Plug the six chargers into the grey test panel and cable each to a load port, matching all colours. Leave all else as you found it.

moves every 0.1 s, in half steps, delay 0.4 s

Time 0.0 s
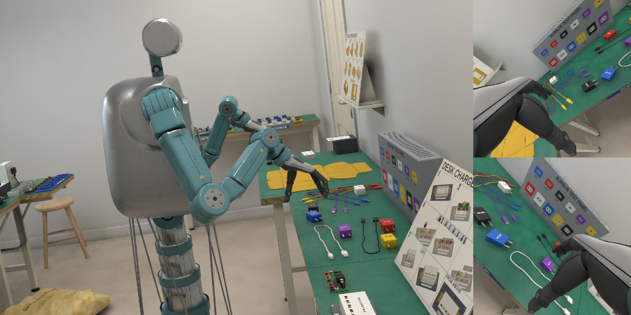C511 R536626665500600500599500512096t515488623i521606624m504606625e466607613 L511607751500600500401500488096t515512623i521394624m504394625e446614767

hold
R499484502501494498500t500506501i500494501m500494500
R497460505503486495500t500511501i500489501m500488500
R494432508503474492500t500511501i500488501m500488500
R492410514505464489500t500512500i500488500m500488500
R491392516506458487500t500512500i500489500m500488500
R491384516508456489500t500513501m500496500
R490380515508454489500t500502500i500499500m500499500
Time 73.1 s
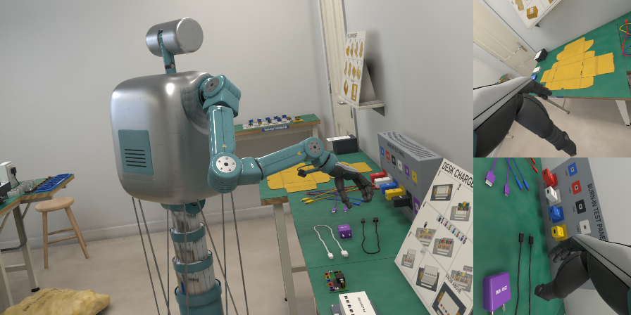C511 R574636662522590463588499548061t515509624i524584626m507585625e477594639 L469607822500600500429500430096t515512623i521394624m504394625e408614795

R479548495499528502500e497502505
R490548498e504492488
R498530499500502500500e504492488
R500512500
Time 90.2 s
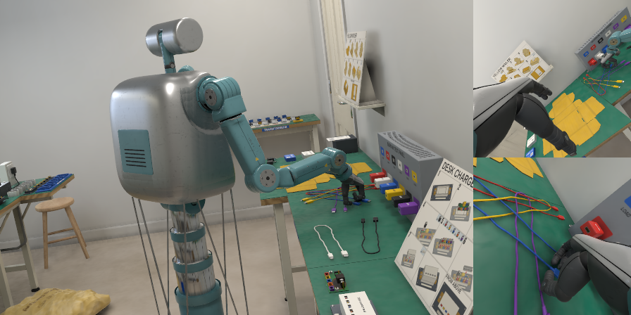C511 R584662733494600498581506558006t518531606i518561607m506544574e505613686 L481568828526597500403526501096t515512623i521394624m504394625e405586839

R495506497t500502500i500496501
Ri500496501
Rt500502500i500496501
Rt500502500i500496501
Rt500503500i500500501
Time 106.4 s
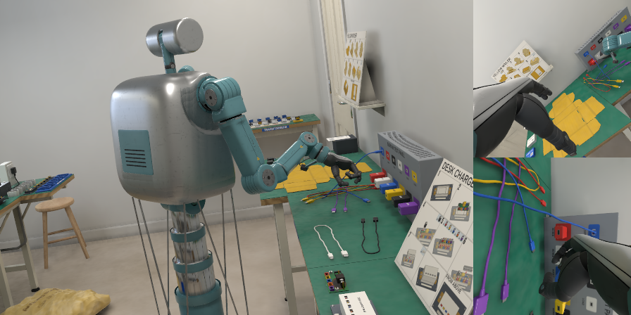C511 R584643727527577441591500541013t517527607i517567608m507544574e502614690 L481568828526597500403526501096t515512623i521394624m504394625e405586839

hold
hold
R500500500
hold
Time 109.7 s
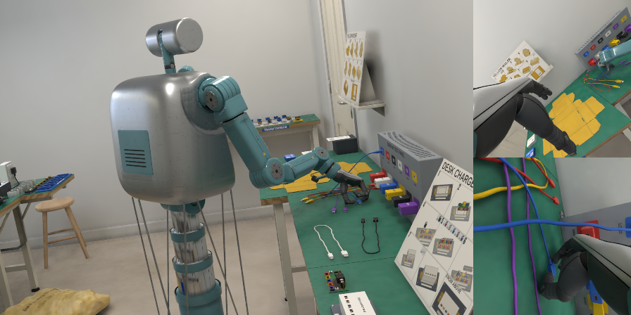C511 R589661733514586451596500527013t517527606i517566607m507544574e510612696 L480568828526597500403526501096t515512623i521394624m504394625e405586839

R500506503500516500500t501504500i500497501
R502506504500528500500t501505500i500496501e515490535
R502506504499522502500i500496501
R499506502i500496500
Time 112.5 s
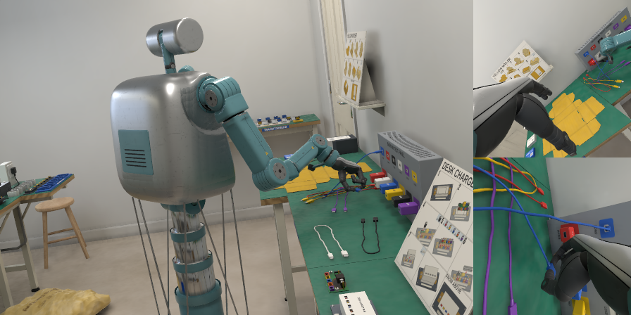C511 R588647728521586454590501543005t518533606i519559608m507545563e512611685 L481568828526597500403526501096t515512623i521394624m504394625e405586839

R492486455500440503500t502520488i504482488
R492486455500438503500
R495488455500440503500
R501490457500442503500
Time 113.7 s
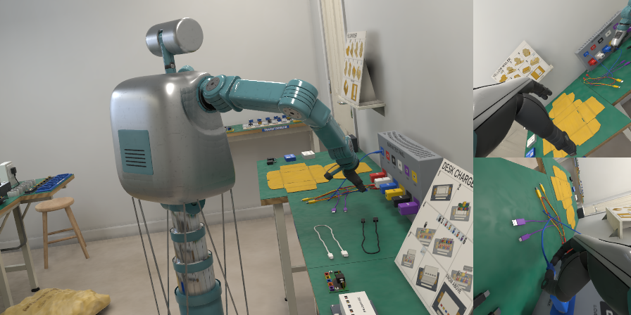C511 R590642706548588499496503600004t517533607i519559608m507545563e537549641 L481568828526597500403526501096t515512623i521394624m504394625e405586839

Rm500500501
R500500500
hold
hold
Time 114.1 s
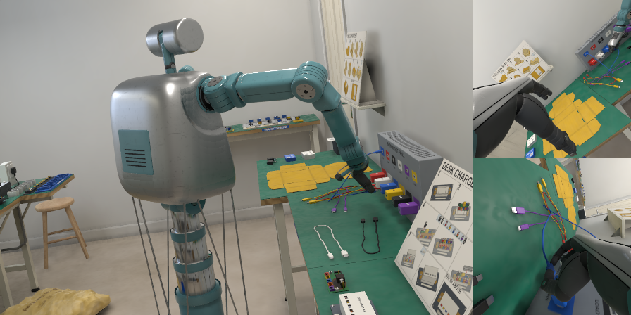C511 R595643706548588500492504600005t518533607i519559608m507545561e548539655 L481568828526597500403526501096t515512623i521394624m504394625e405586839

hold
R500500500
R500500500502500501500
R503500500
R504500501503500502500
R504500501504500501500
R504500501504500501500
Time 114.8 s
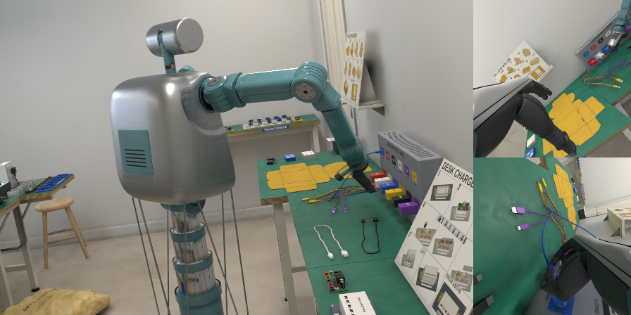C511 R595643705549587500493504600005t518533607i519559608m507545562e548539654 L481568828526597500403526501096t515512623i521394624m504394625e405586839

R506500499
R506500499
R506502499
R506500499
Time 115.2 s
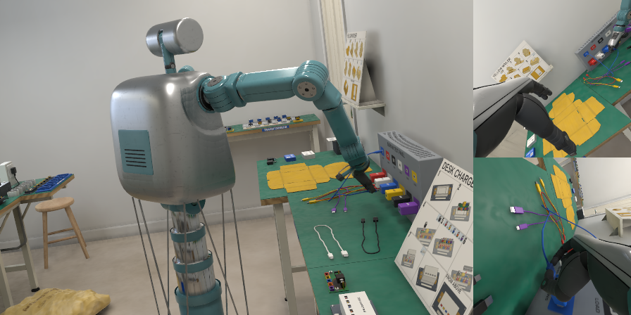C511 R596643706548588502492502600005t518533607i519559608m507545562e549538656 L481568828526597500403526501096t515512623i521394624m504394625e405586839

R506500502
R506500502
R507500500
R507500500t501512493i502490494
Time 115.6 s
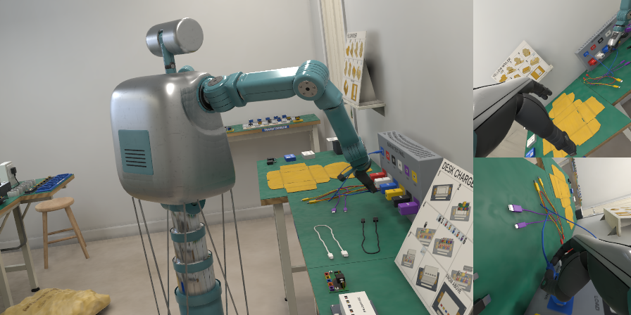C511 R597643706547588503493501600005t518533607i519559608m507545562e550538658 L481568828526597500403526501096t515512623i521394624m504394625e405586839

R508500499t501514492i502488493
R510500500t501516491i503486492
R510500500t501517490i503484490
R510500500t500519489i504483489
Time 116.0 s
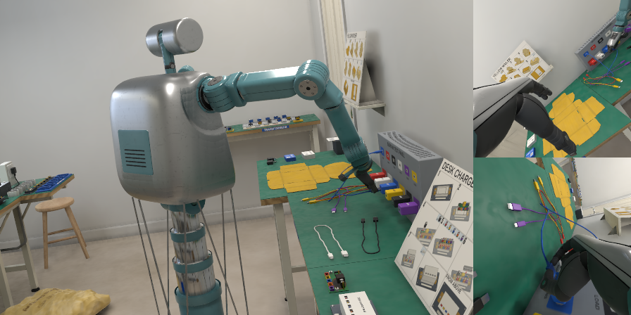C511 R598643706547588503493501600005t519533607i519559608m507545562e551538659 L481568828526597500403526501096t515512623i521394624m504394625e405586839

Rt500520488i504482488
hold
hold
hold
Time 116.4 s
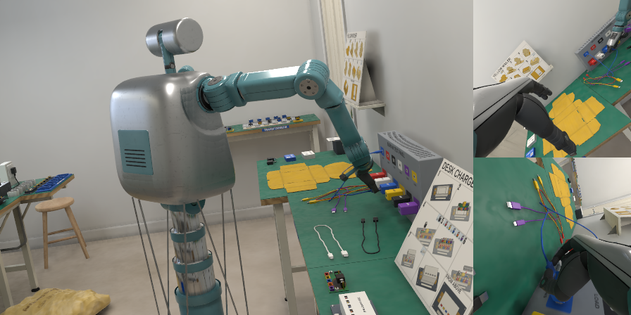C511 R599643706547588503492500600005t520533606i518559608m507545562e551538660 L481568828526597500403526501096t515512623i521394624m504394625e405586839

hold
R509500501
R513500502
R514498500
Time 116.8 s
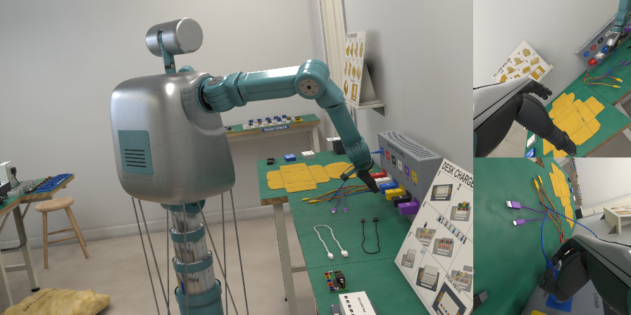C511 R599643706547588503493501600005t520533606i518559608m507545562e551538660 L481568828526597500403526501096t515512623i521394624m504394625e405586839

R514500500
R514500500
R514500500
R516500502
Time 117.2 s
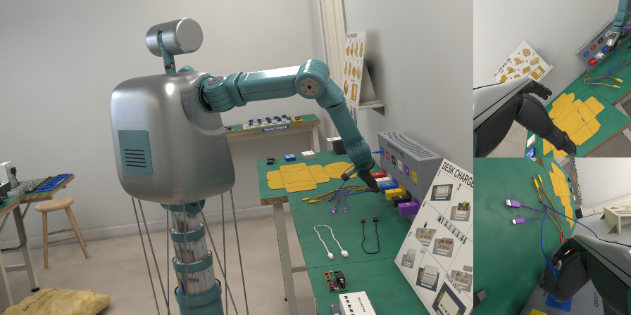C511 R600643706547588503493501600005t520533606i519559608m507545562e552538661 L480568828526597500403526501096t515512623i521394624m504394625e405586839

R518500503
R513500502
hold
R504500501
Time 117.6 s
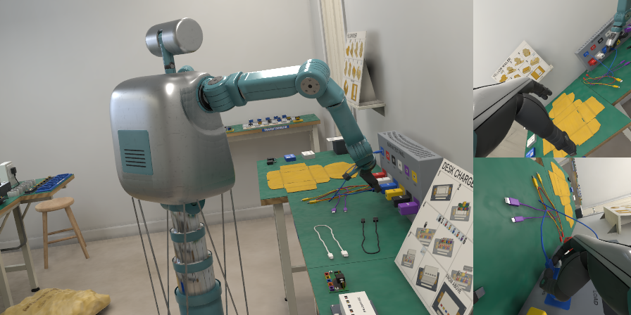C511 R601643706547588503492501600005t520533606i519559608m507545562e552538663 L480568828526597500403526501096t515512623i521394624m504394625e405586839

R502500501
hold
hold
hold
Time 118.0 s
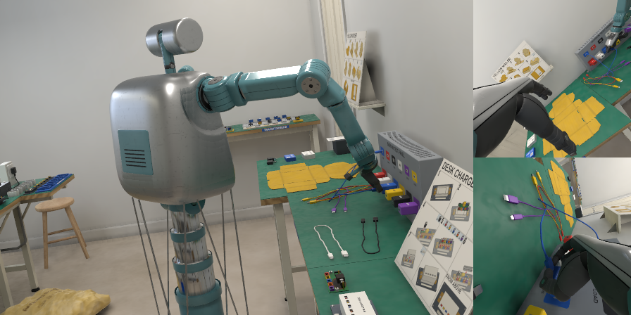C511 R602643706547588503492501600005t520533606i519559608m507545562e553538664 L480568828526597500403526501096t515512623i521394624m504394625e405586839

Rt499520488
hold
hold
hold
hold
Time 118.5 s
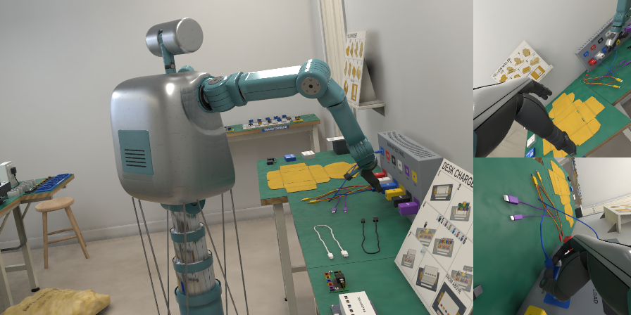C511 R602643706547588503493501600005t520533607i519559608m507545562e553538663 L481568828526597500403526501096t515512623i521394624m504394625e405586839

hold
hold
hold
hold
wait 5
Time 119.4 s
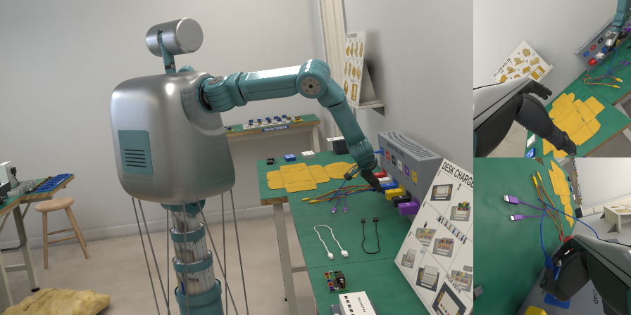C511 R602643706547588503492501600005t520533607i519559608m507545562e553538663 L481568828526597500403526501096t515512623i521394624m504394625e405586839

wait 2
Rt499519489
hold
Rt498513493i502487493
Rt500503499i501497499
Rt500499500i500501500
Rt500498500i500502500
Rt500497500i500503500
Rt500497501i500503500
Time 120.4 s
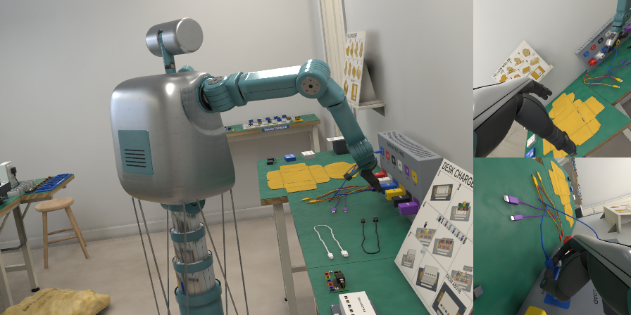C511 R602643706547588503492501600005t519533607i518559608m507545562e553538663 L481568828526597500403526501096t515512623i521394624m504394625e405586839

Rt500497500i500503500
Rt499499500m500499503
R494502498500502500500i499502500m500498507
R481504499501506498500t498501500m500498508
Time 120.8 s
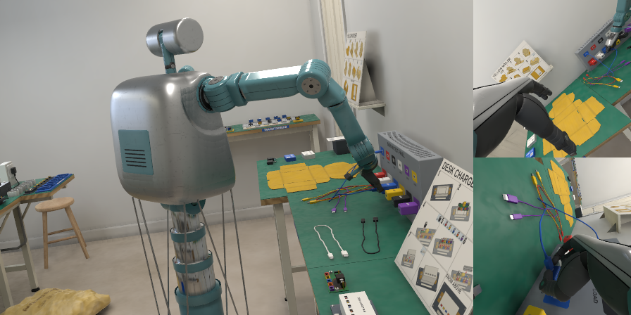C511 R603643706548588503492501600008t520530607i518562608m507545562e553538664 L481568828526597500403526501096t515512623i521394624m504394625e405586839

R470502498502512497500m500499507
R466502500502512497500m499500505e462528432
R470502501501510498500e470524449
R483502500m500501502e484512477
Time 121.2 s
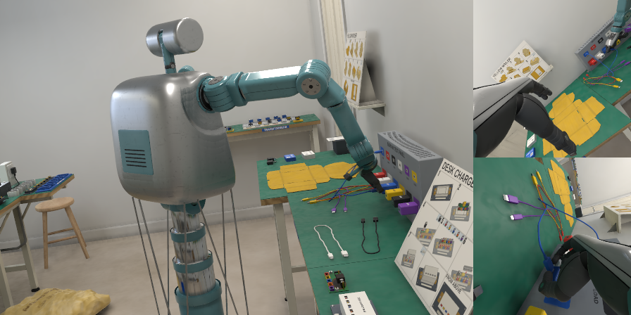C511 R602643706548588503494501600011t519529607i518565608m507544567e552538663 L481568828526597500403526501096t515512623i521394624m504394625e405586839

hold
hold
Rm500500501
Rt500504500i501496500
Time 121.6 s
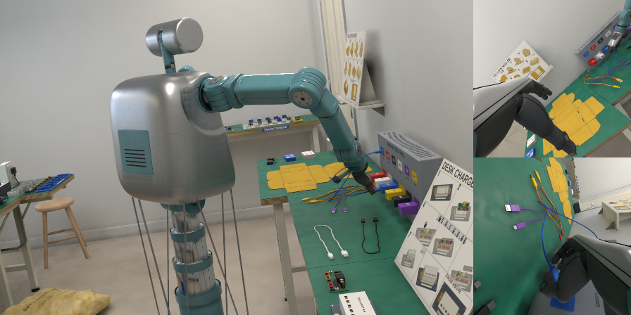C511 R595644705549587499502500600010t518529607i517565608m506543573e546543651 L481568828526597500403526501096t515512623i521394624m504394625e405586839

R499502502500500497500t500505500i501495500
R498504503i501495500
Ri500495500e508496510
Ri500495500
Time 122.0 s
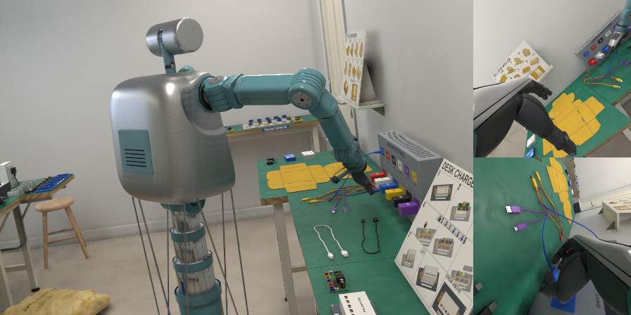C511 R595644705549587500502500600010t518529607i517565608m507544574e545543650 L481568828526597500403526501096t515512623i521394624m504394625e405586839

R500500500t500501500i500495500
Rt500502500i501495500
R503500500t500503499i501495499
R506500499t500503499i501495499
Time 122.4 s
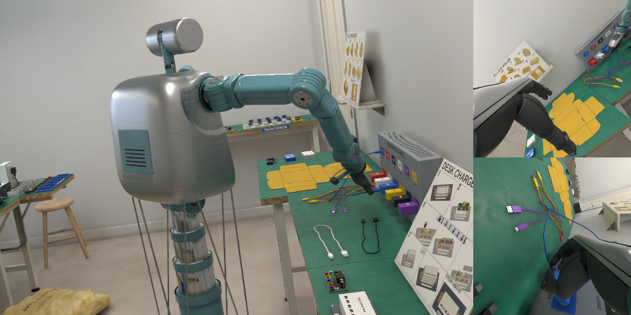C511 R595644706550586499502500600002t518534607i518559608m506544574e546543651 L481568828526597500403526501096t515512623i521394624m504394625e405586839

R508498499t500501500i500499500e511492515
R512498501t500503498i500496498m500500499
R515498503t501509495i502491495m500500497
R518496503t501514492i503486491e512488521
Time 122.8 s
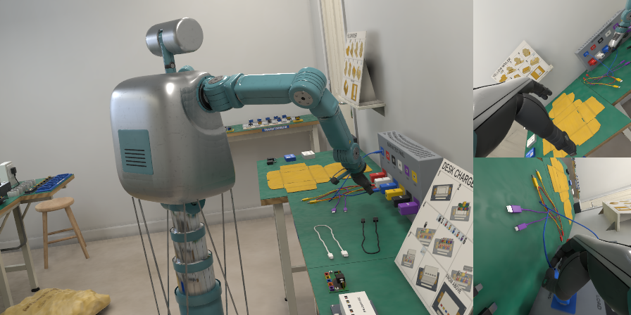C511 R595644706550586499502500600000t518536607i519554608m506544574e546543651 L481568828526597500403526501096t515512623i521394624m504394625e405586839

R519496501m500500497e512492521
R521496505m500500497e508494516
R524496504m500500497
R528494502501500498500i502488493m500500497
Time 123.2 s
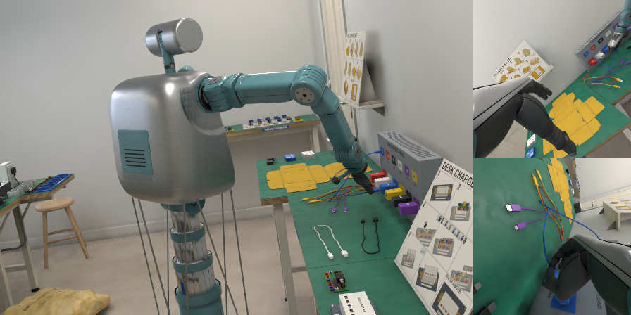C511 R596644706550587499502500600000t519537606i521552607m506544573e548541654 L480568828526597500403526501096t515512623i521394624m504394625e405586839

R525496503m500500497
R527494504
Rm500500497
R522496503
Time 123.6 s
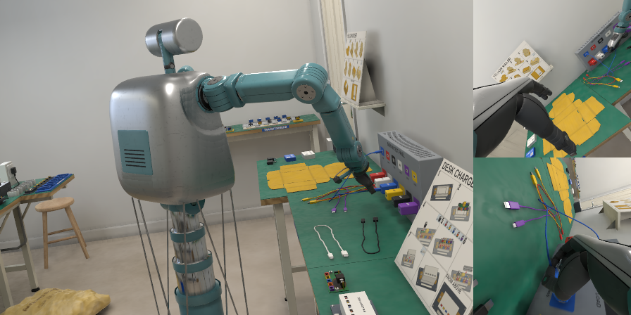C511 R597644706550587499501500600000t519538605i519551606m507544569e549540656 L480568828526597500403526501096t515512623i521394624m504394625e405586839

R512498501m500500497
R504500501e502494504
R503500500e504494508
Rm500501499e502498504
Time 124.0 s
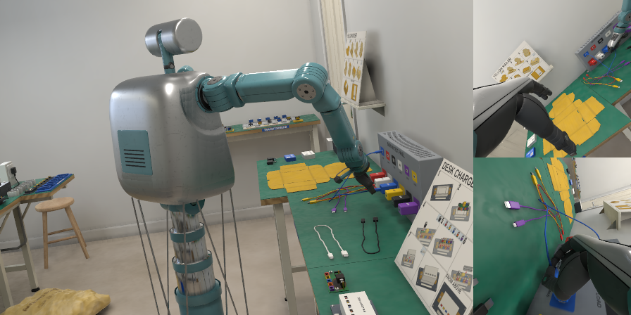C511 R597644706550587499501501600000t520538604i520551606m507544566e550540657 L480567828526597500403526501096t515512623i521394624m504394625e405586839

hold
hold
hold
Li499500500m500510500
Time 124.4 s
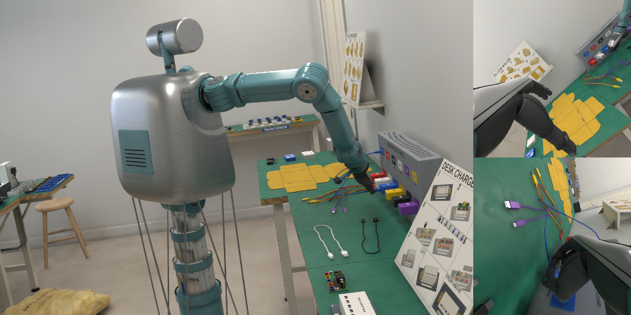C511 R597644706550586499501500600000t519538605i520552607m507544563e549540657 L481568828526597500403526501096t515512623i521394624m504394625e405586839

Li497500500m500534493
Li495500500m501555471
Li495500500m502550457
Lm502528461
hold
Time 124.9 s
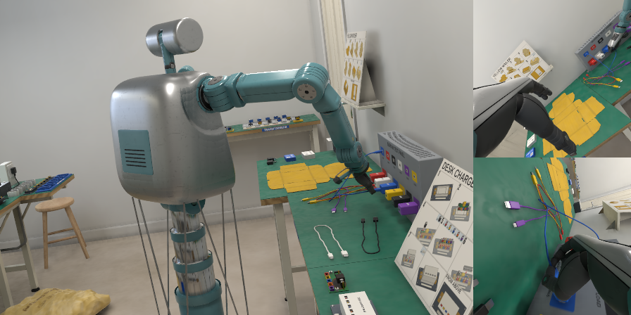C511 R597644706550586499501500600000t519538605i520552607m507545563e549540656 L481568828526597500403526501096t515512623i521394624m504396625e405586839

Lm500503491
Lm500500494
Lm500500496
hold
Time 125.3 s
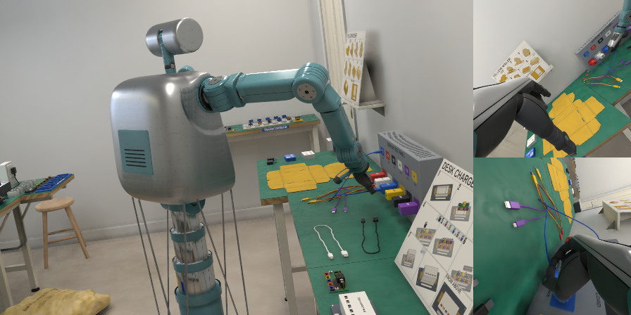C511 R597644706550586499501500600000t519538605i520552607m507545563e549540656 L481568828526597500403526501072t515512623i516395624m506455586e405586839

hold
hold
hold
hold
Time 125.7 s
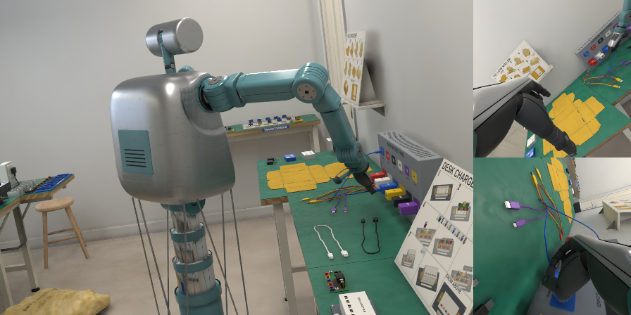C511 R597644706550586499501500600000t519538605i520552607m507545563e549540656 L481568828526597500403526501072t515512623i515395624m506456575e405586839

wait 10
Rt500511494i502489493
Rt499502498i500499497m500499504
Rt498492501i498512500m500499506
Rt498488502i498517501m500497508
Rt498486503i498518502m500500508
Ri498514501
Rt499496500i499504500
Ri500499500
R493494500t500500499i500497500
